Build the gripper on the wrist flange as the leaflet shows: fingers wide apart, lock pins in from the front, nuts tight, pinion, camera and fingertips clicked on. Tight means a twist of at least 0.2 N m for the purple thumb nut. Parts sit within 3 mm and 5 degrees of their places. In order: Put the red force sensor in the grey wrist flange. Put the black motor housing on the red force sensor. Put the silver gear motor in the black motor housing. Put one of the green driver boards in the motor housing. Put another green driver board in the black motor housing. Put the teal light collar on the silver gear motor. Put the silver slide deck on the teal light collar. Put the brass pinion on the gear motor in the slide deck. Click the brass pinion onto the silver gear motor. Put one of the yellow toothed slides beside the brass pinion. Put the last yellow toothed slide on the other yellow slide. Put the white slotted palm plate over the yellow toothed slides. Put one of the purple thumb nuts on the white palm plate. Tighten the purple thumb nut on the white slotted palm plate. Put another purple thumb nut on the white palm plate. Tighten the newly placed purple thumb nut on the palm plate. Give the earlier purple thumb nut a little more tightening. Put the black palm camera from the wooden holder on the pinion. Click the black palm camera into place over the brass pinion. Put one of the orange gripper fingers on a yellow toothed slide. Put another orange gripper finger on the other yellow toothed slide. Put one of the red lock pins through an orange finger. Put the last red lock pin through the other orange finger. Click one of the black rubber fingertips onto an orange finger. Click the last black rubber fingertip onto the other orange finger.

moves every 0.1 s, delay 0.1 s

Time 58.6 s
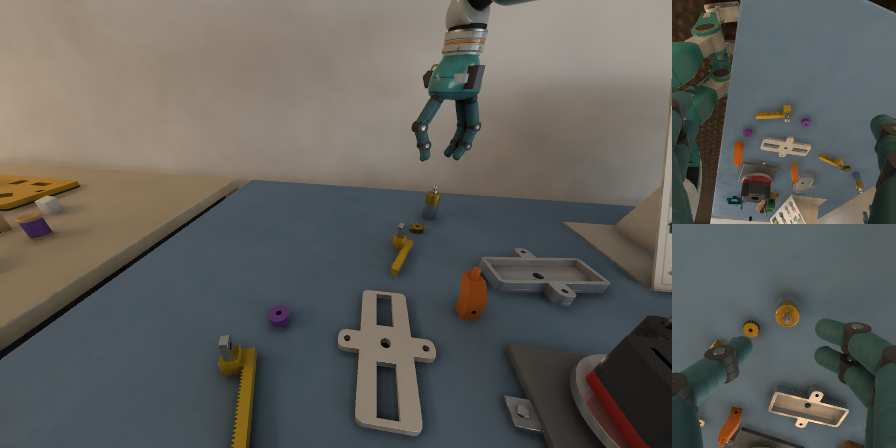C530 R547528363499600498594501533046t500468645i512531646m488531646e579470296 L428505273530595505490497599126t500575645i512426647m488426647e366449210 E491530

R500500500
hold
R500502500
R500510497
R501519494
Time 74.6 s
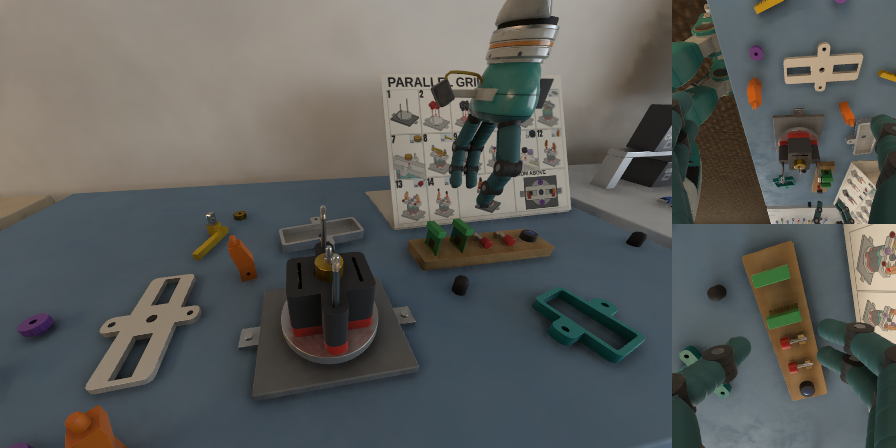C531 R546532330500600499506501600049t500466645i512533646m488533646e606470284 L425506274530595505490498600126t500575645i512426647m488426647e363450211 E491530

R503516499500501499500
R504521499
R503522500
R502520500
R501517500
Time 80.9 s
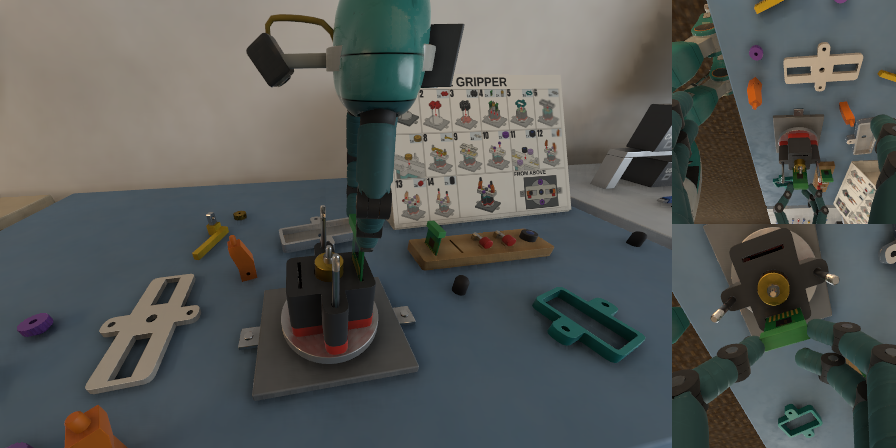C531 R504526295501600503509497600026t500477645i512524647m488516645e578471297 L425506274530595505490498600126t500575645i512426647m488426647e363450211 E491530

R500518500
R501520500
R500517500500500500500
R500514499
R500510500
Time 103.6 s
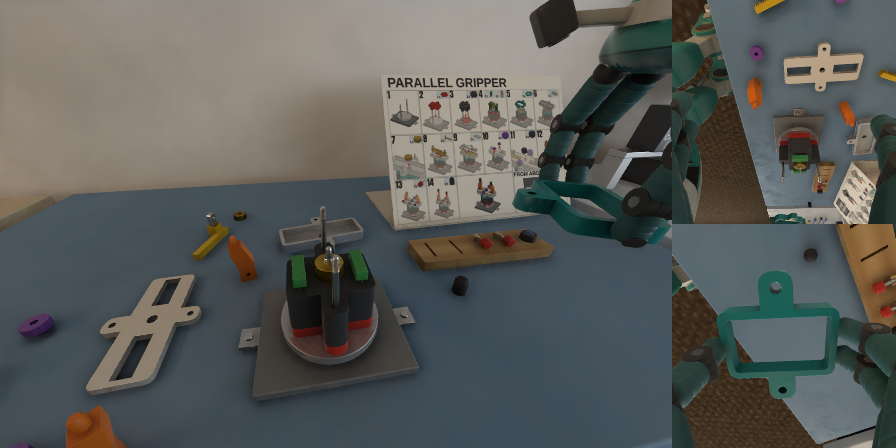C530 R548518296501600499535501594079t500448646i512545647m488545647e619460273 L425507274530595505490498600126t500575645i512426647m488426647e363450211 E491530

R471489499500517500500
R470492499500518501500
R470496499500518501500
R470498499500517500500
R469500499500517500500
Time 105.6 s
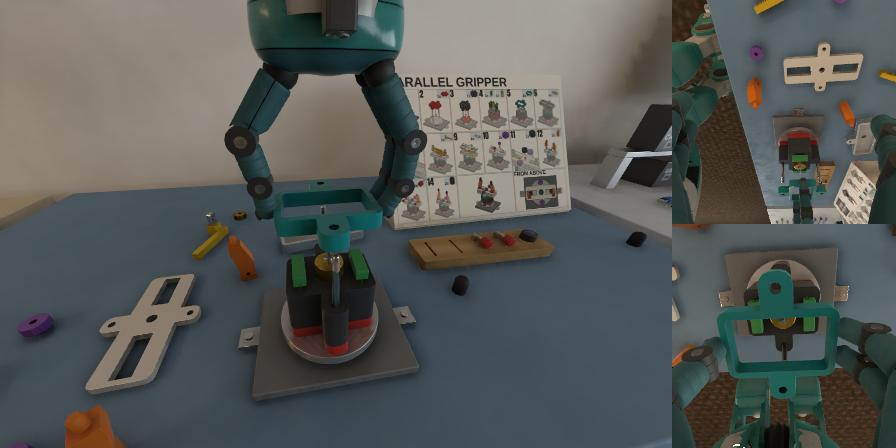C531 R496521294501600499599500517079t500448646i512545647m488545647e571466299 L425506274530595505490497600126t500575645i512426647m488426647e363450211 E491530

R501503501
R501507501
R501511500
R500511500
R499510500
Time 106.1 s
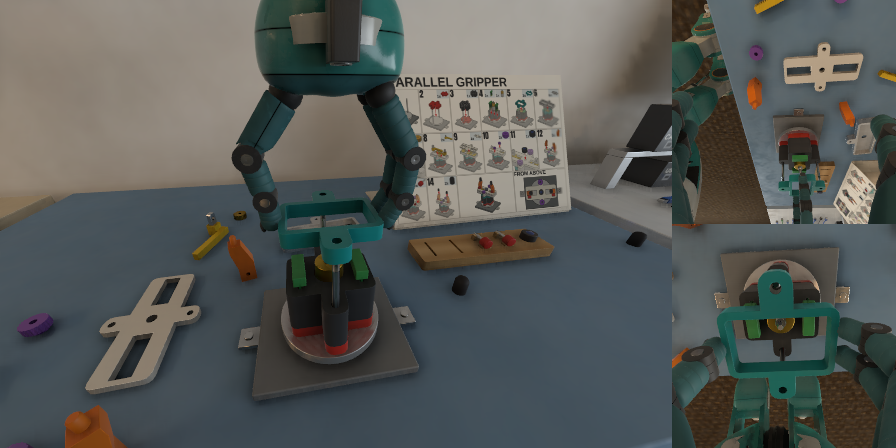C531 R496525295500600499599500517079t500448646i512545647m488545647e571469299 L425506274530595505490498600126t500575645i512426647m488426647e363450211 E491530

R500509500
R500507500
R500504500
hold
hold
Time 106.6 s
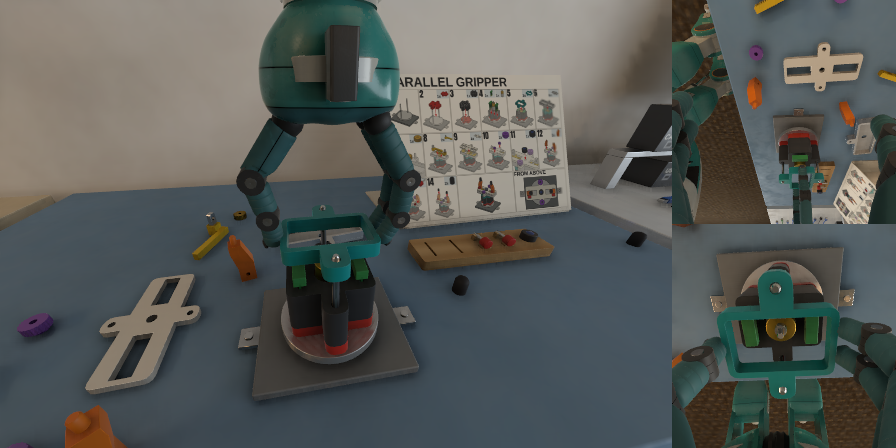C531 R496528295500600499599500517079t500448646i512545647m488545647e571471299 L425506274530595505490498600126t500575645i512426647m488426647e363450211 E491530

R500500500
hold
R500501500
R500507500
R500514500
R500516500
R500515500
R500512500
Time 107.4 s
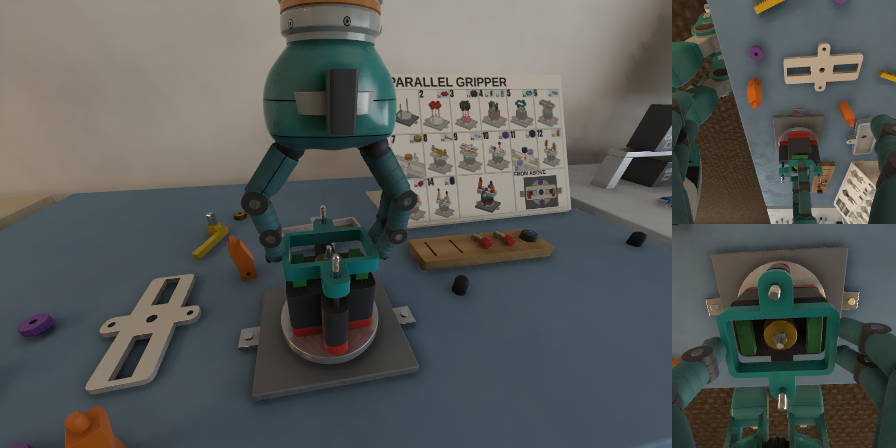C531 R496533295500600499599500517079t500448646i512545647m488545647e571474299 L425506274530595505490498600126t500575645i512426647m488426647e363450211 E491530

R500508500
R500504500501501501500
hold
R500500500500500500500
hold
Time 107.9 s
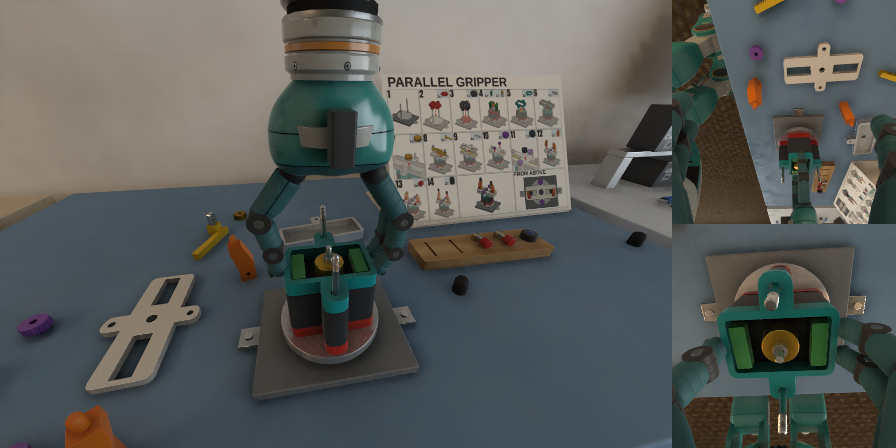C531 R496536295500600500599500516079t500448646i512545647m488545647e571476298 L425506274530595505490497600126t500575645i512426647m488426647e363450211 E491530

Rt500508500i500494500m500493500
Rt500503500i500498500m500498500
Rt500499500i500501500m500501500
Rt500498500i500502500m500502500
Rt500497500i500503500m500503500
Rt500497500i500503500m500503500
Rt500498500i500504500m500504500
Rt500501500
Rt500503500i500503500m500503500
hold
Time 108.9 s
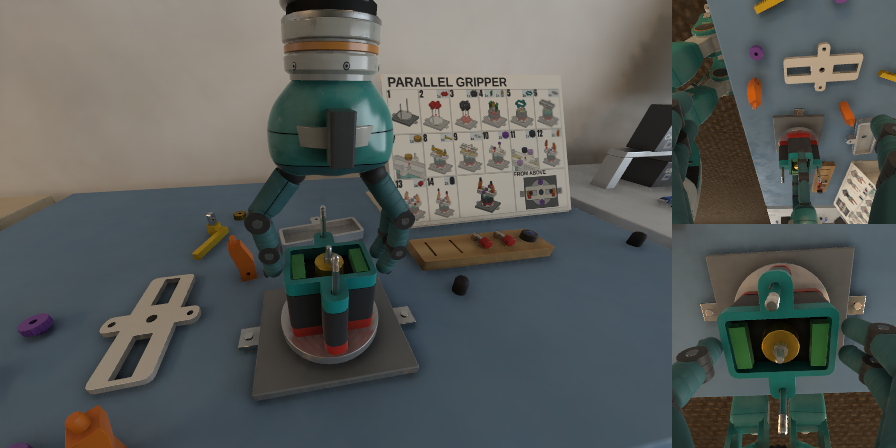C531 R496536295500600500599500516088t500446646i512551647m488551647e571476298 L425506274530595505490498600126t500575645i512426647m488426647e363450211 E491530

Ri500501500
R500494500
R500487500
R500480500
R500475500
R500472500499500499500
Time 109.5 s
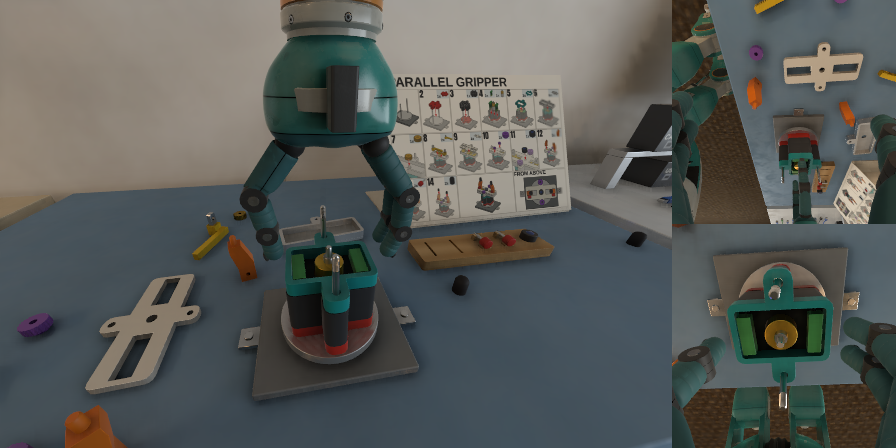C531 R496528295500600500599500516087t500447646i512551647m488551647e571471299 L425506274530595505490498600126t500575645i512426647m488426647e363450211 E491530

R500473500
R500484500
R500495500
hold
hold
R500500506500504500500t500492500i500509500m500509500
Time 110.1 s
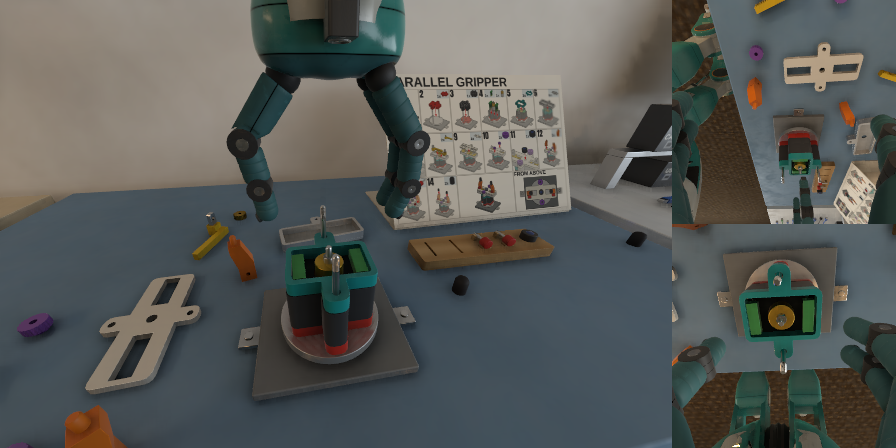C531 R496521295501600499599499516087t500447646i512551647m488551647e571467299 L425506274530595505490498600126t500575645i512426647m488426647e363450211 E491530

R500500512500508500500t500485500i500517500m500517500
R500500518500513500500t500487500
R499500522500516500500t500491499
R499500524500517500500
R499500524500517500500
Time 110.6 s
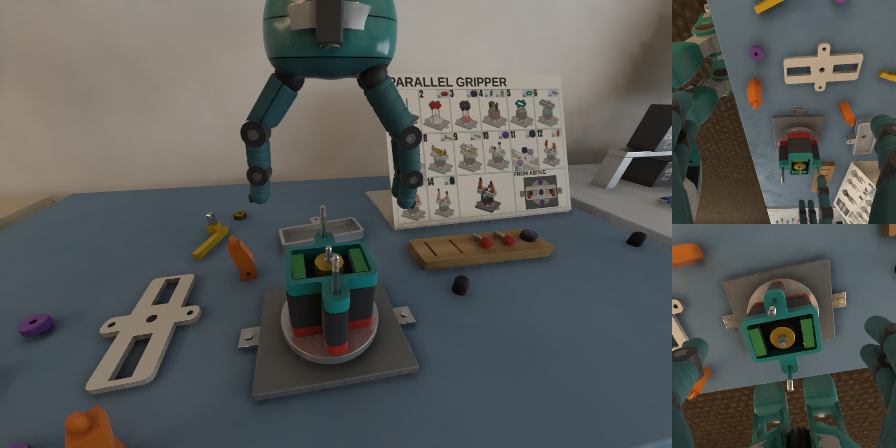C531 R496521303501600499600499495118t500432646i512568647m488568647e570467299 L425506274530595505490498600126t500575645i512426647m488426647e363450211 E491530

R500501524501517500500t500499500
R500501524501517500500
R499501524500517500500
R499502524500517500500
R499504524501517500500
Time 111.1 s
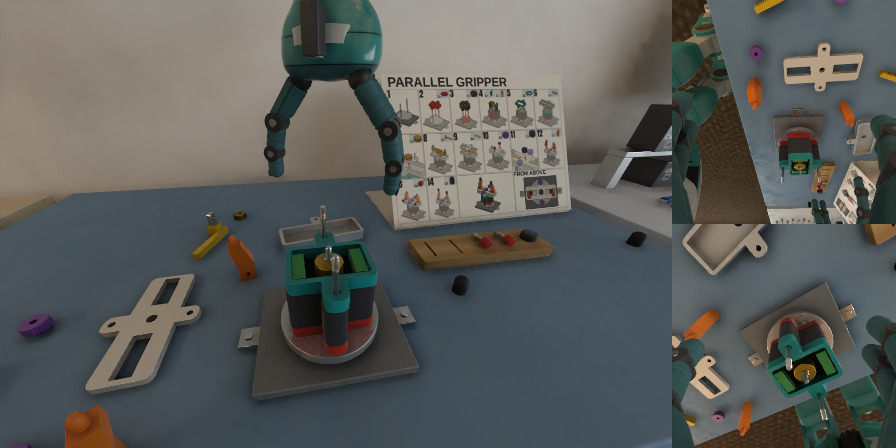C531 R495521316501600499593499463120t500431645i512568647m488568647e568467299 L425506274530595505490497600126t500575645i512426647m488426647e363450211 E491530

R499505523501517500500
R499506523500517500500
R500507523500517500500
R500509522501517500500
R499511521501517500500
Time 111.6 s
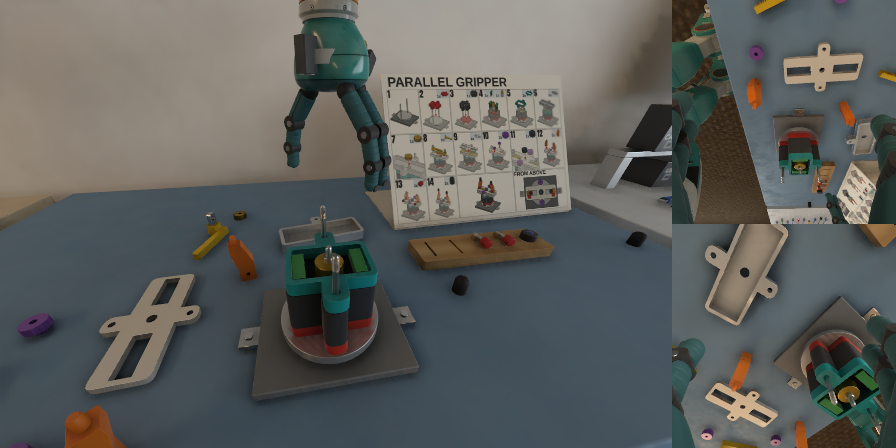C531 R495525329501600499576499435120t500431645i512568647m488568647e563469300 L425506274530595505490498600126t500575645i512426647m488426647e363450211 E491530

R500512520500517500500
R500514519500516500500
R500516518501516500500
R499517516501517500500
R499516515500516500500
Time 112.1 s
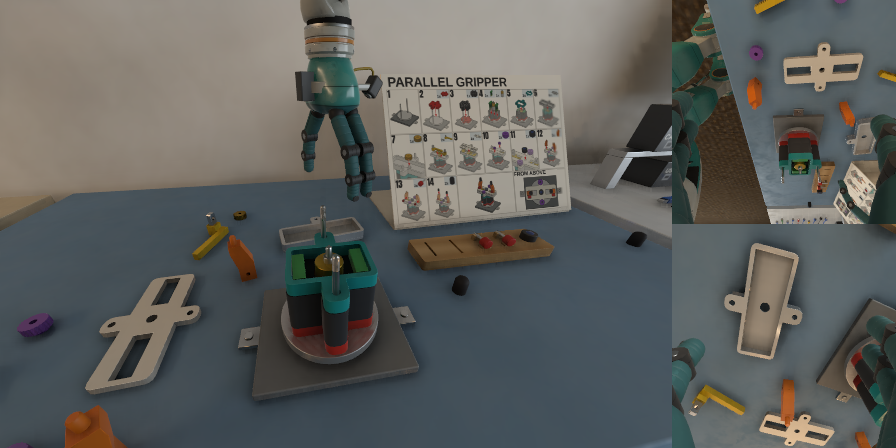C531 R495532339501600499552499415120t500431645i512568647m488568647e557473300 L425506274530595505490498600126t500575645i512426647m488426647e363450211 E491530

R499515512500514500500
R500512509501511500500
R500509506501507500500
R500504503
R500501501500501500500
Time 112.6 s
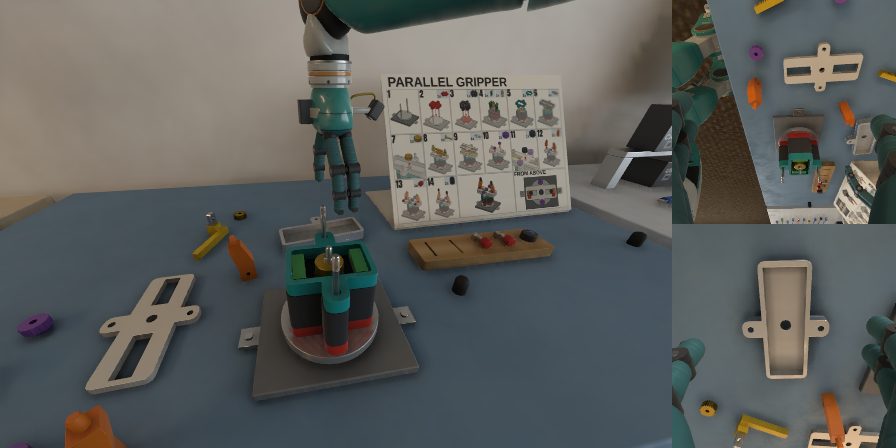C531 R494539345501600499533499406120t500431645i512568647m488568647e553475299 L425506274530595505490498600126t500575645i512426647m488426647e363450211 E491530

hold
hold
R497507499
R494515497
R493521496
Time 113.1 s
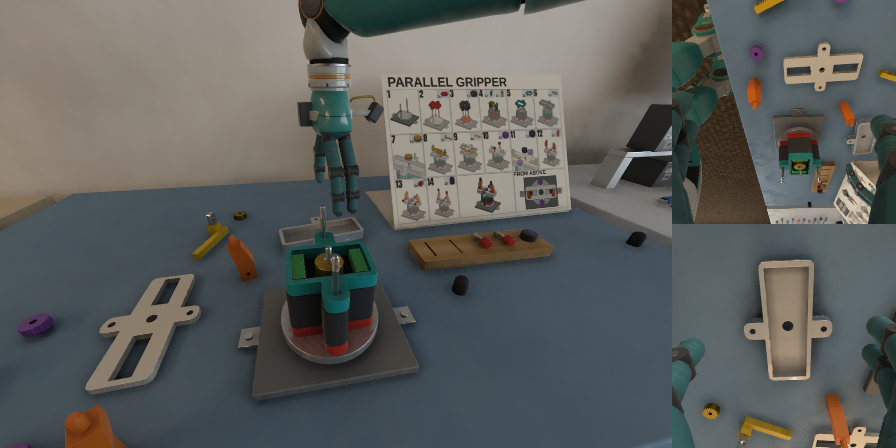C531 R493541344500600499533499406120t500431645i512568647m488568647e552477299 L425506274530595505490497600126t500575645i512426647m488426647e363450211 E491530

R492523497501501500500
R493523497
R495522497
R496520499
R498517500
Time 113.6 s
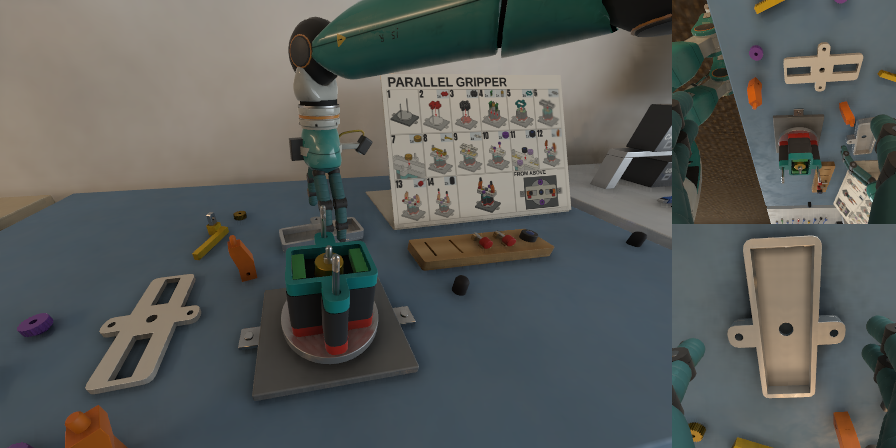C531 R490553343501600499532499405120t500431645i512568647m488568647e548483297 L425506274530595505490498600126t500575645i512426647m488426647e363450211 E491530

R499512499
R500508499
R500504500
hold
hold
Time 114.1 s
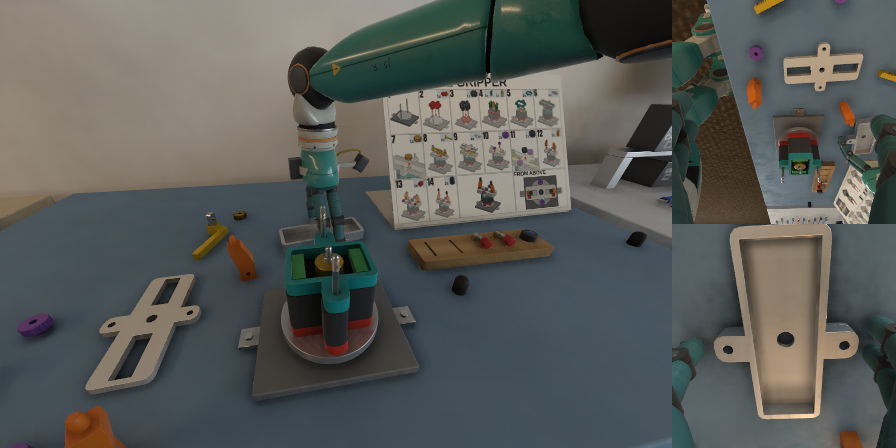C531 R490558343500600500532500405120t500431645i512568647m488568647e547485297 L425506274530595505490497600126t500575645i512426647m488426647e363450211 E491530

R500500500t500505500i500497500m500497500
Rt500513500i500489500m500489500
Ri500489500
Rt500508500i500489500m500490500
Ri500489499m500490499
Rt500496501i500499500m500499500
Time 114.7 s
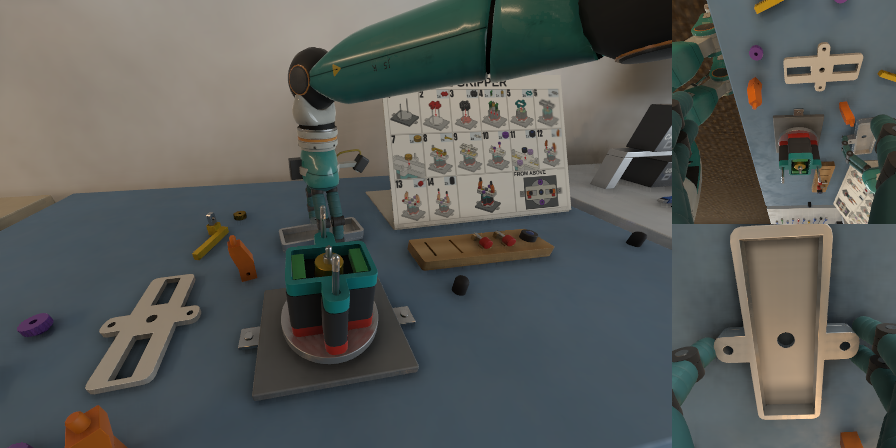C531 R490558343500600500532500405098t500441645i512556647m488556647e547485297 L425506274530595505490498600126t500575645i512426647m488426647e363450211 E491530

Rt500503502i500498501m500498501
Rt500511502i500496501m500496501
Rt500513502i500494501m500494501
Rt500515500i500489500m500489500
Rm500488500
R500498500
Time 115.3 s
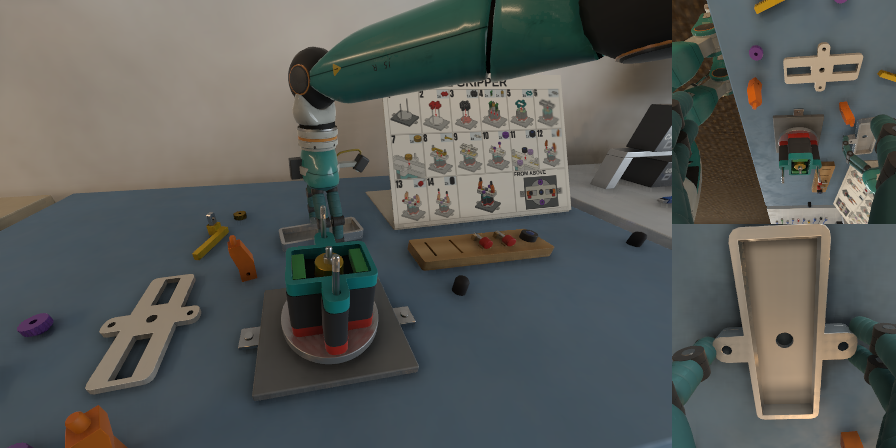C531 R490558343500600500532500405096t500442646i512555647m488555647e547485297 L425506274530595505490498600126t500575645i512426647m488426647e363450211 E491530

R500496500
R500492500
R500488500
R500484500
R500482500
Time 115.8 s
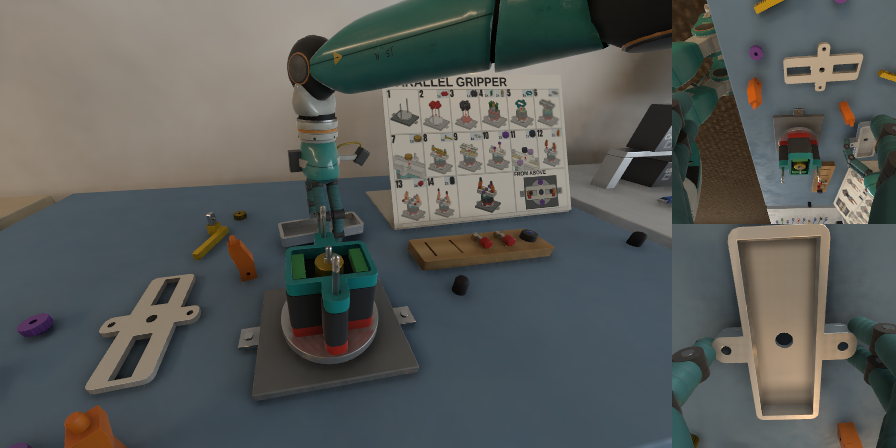C531 R490553343501600500532500405096t500442646i512554647m488555647e548483298 L425506274530595505490497600126t500575645i512426647m488426647e363450211 E491530

R500481500
R500483500
R500489500
hold
hold
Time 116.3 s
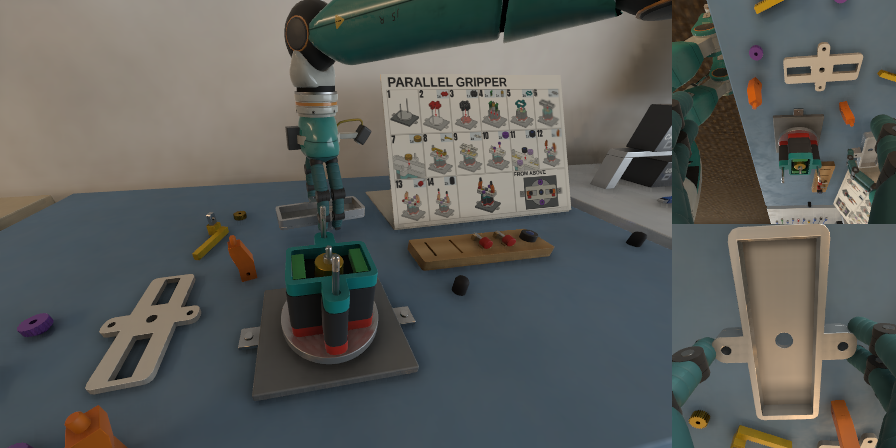C531 R490547343500600500532500405096t500442646i512554647m488555647e549479298 L425506274530595505490498600126t500575645i512426647m488426647e363450211 E491530

hold
R500490496499501500500
R501478492
R501466488500502500500
R502460485500503500500
R502457482500503500500
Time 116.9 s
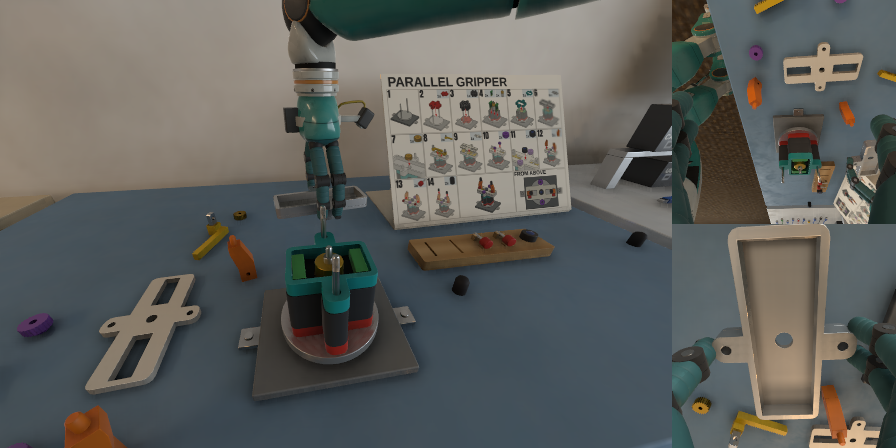C531 R490536339500600499530499405096t500442646i512554647m488555647e554473299 L425506274530595505490497600126t500575645i512426647m488426647e363450211 E491530

R502458479500503500500
R503462474499503500500
R503467469499503500500
R504477462499503500500
R504487457500503500500
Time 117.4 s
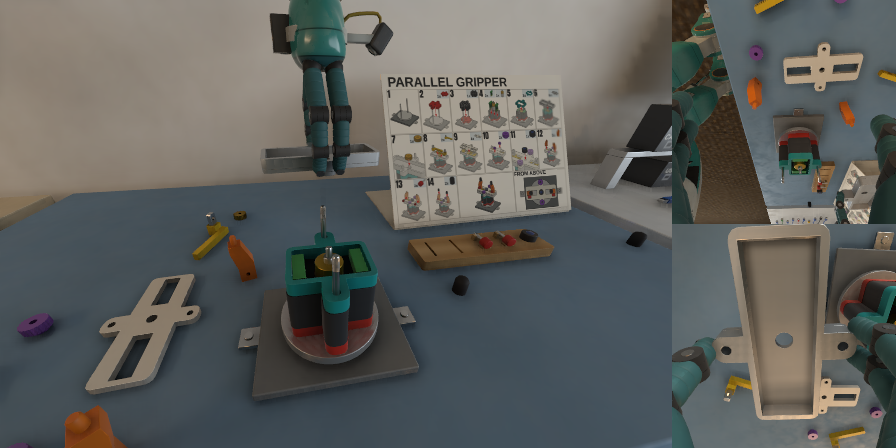C531 R492516325500600500524500403096t500442646i512554647m488555647e563464300 L425506274530595505490498600126t500575645i512426647m488426647e363450211 E491530

R505498455499503499500
R504504456499503499500
R503509459499503500500
R503511464499503500500
R503511473499502500500
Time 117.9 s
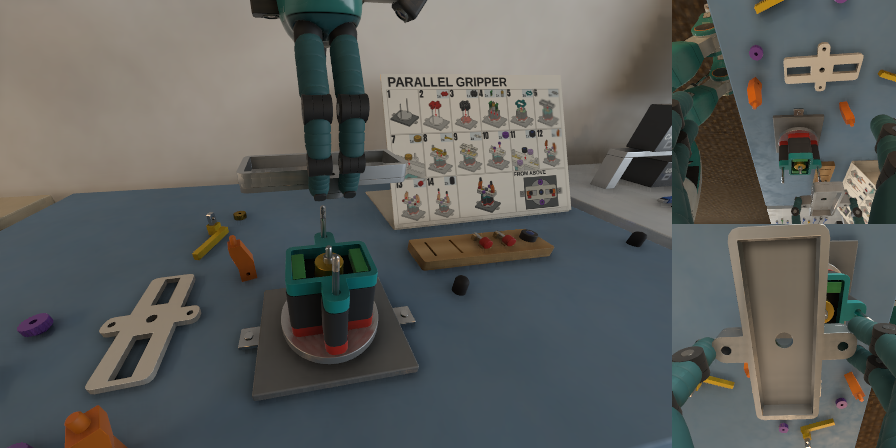C531 R494517301501600500519500402096t500442646i512554647m488555647e569466299 L425506274530595505490498600126t500575645i512426647m488426647e363450211 E491530

R502508481
R501504490
hold
R500500500
hold
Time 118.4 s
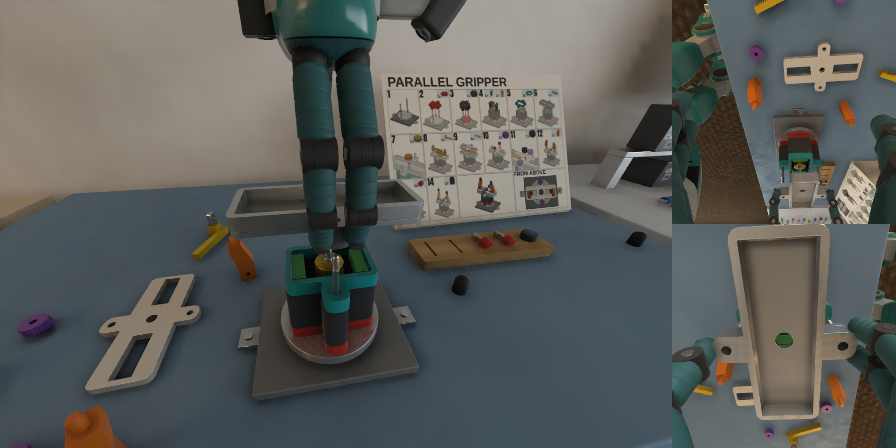C531 R495520295501600500517500402096t500442646i512554647m488555647e569467299 L425506274530595505490498600126t500575645i512426647m488426647e363450211 E491530

R500500500
R500503500
R500508500
R500510500
R500511500
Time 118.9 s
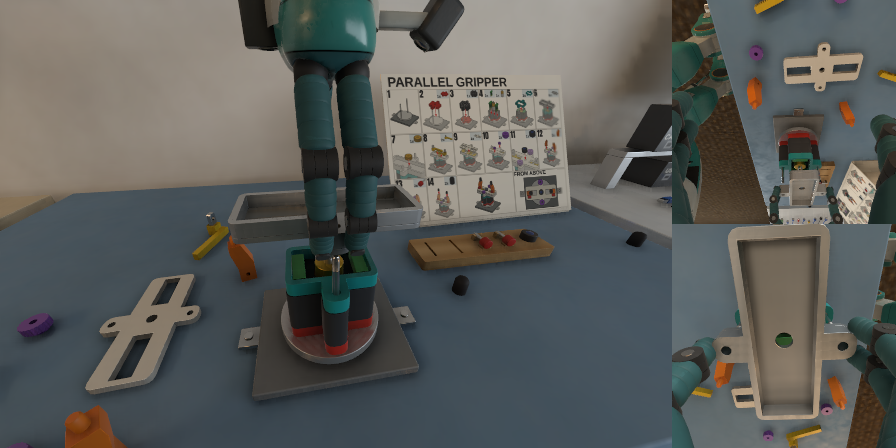C531 R495522295501600499517499402096t500442646i512554647m488555647e570469299 L425506274530595505490498600126t500575645i512426647m488426647e363450211 E491530

R500510500
R500508500
R500506500
R500504500
hold
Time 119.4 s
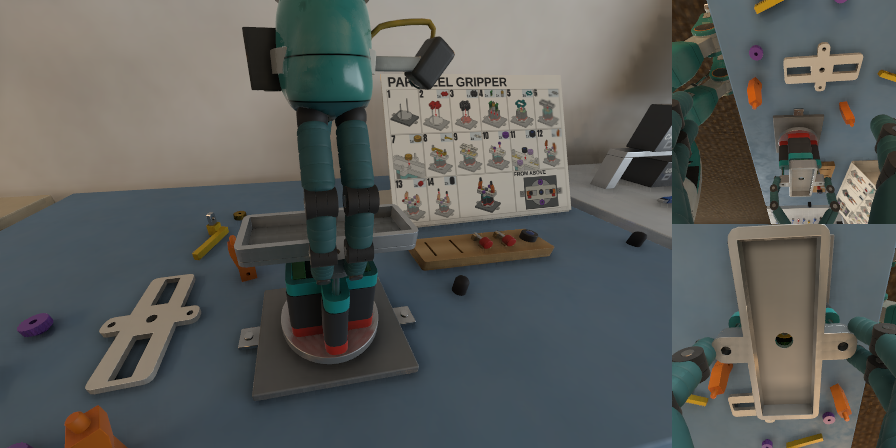C531 R495527295501600500517500402096t500442646i512555647m488555647e570471299 L425506274530595505490497600126t500575645i512426647m488426647e363450211 E491530

R501502500
hold
hold
R500500500
R500499500
